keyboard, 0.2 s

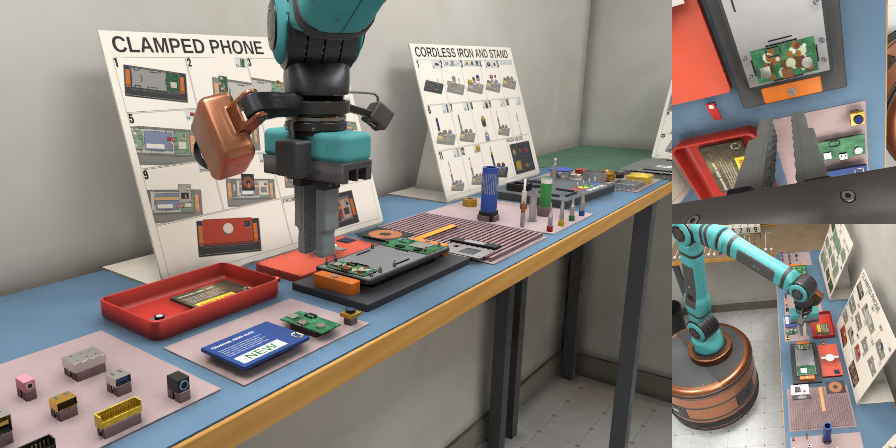R -22 184 657, -1 100 -1, 76 0 -65, 15. Camera 248, 0 24 97, 100 1 0

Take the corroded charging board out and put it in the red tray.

> d14 f4 w7
